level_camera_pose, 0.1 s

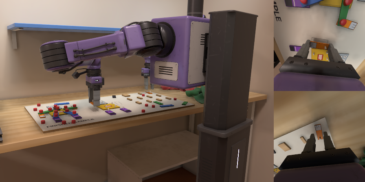R 82 275 1509, 0 100 0, 93 0 36, 30. L -196 273 1105, 0 100 0, -47 0 89, 61. Base. Camera 321, 0 19 98, 100 -1 0
R520569627500600500593500536030 L451568526500600500453500589061 B500500500

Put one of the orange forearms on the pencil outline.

L451570526500600500453500588051
